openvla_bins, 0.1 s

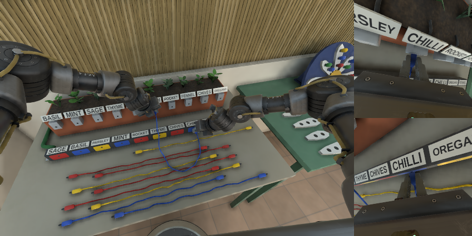R 101 65 764, -40 27 87, 91 6 40, 13. L -116 -35 752, 18 17 97, 92 -39 -10, 14. Base. Camera 649, 0 -67 -74

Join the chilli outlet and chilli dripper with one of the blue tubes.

129 131 126 128 128 128 0 129 130 126 128 128 128 0 128 128 128
